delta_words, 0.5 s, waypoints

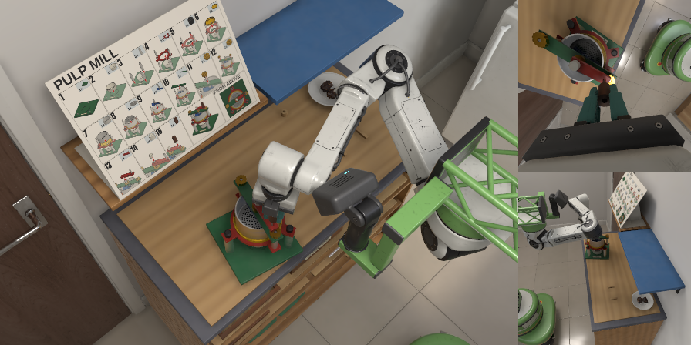R 38 1079 558, -2 100 3, 95 3 -31, 21. Base. Camera 1359, 0 85 53, 100 0 0

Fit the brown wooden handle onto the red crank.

R right 1 down 13 tipaway 0 close 21 B500500500
